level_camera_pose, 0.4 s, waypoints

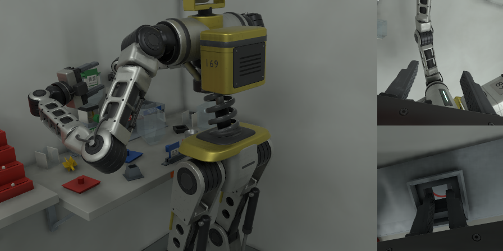R -311 496 1647, -13 98 12, 65 0 76, 19. L -292 251 1240, 58 -17 80, -10 -98 -14, 64. Base. Camera 610, -1 32 95, 100 4 0
R422624662487598512565500576019 L427563560558483580490402486064 B500500500

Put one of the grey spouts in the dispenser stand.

R422625662486598511566501576010
